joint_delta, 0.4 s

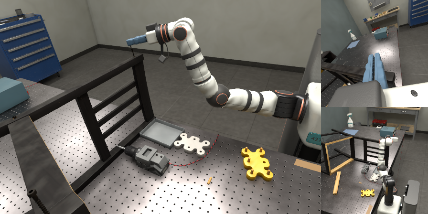R joints 108 52 60 -23 -78 -1, 256 -709 386, 31 -93 -20, -95 -31 -7, 3. Torso joints 509. Camera 876 -182 627, -68 -47 -56, -51 86 -10

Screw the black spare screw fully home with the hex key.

R613574496807412324497
